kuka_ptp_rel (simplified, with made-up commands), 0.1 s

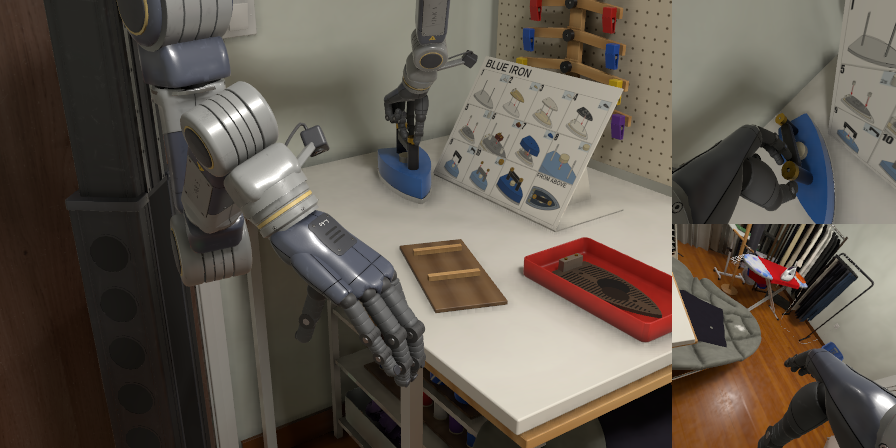R joints 40 4 21 127 23 -100 -31, 302 -421 1040, 0 0 -100, 94 -34 0, 96, tips 15 -12 123, 21 106 124, 4 106 125, -13 107 122, -28 104 102. L joints 10 100 144 96 -6 12 -76, 293 529 951, 1 0 -100, 47 -88 0, 30, tips 14 -25 124, 24 -69 125, 7 -69 125, -10 -41 66, -21 -39 59. Torso joints 717. Base. Camera 394 -1031 1441, -16 90 -41, 99 16 -4

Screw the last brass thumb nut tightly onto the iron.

R: PTP_REL {A1 0.01, A2 -0.06, A3 0.02, A4 -0.06, A5 0.03, A6 0.09, A7 -0.05}
L: PTP_REL {A1 -0.27, A2 -1.73, A3 -2.18, A4 -4.32, A5 7.80, A6 8.63, A7 1.12}
L: GRIP(29.3)
